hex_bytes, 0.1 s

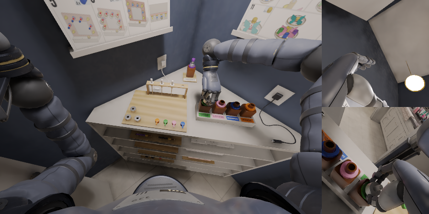R 233 403 371, -1 100 0, 9 0 -100, 25, tips 16 27 124, 24 66 125, 7 68 125, -10 43 56, -22 42 51. L -232 -42 208, 62 -70 35, 67 71 23, 96, tips 15 12 123, 21 -106 124, 4 -106 125, -13 -107 122, -28 -104 102. Camera 1393, 0 78 62, 100 0 0

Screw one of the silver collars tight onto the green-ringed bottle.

8008008008007F76F5BB47F67C380D806828809800826807800800800800800800800800800800800800000800800800800800800800800800800800800800800800
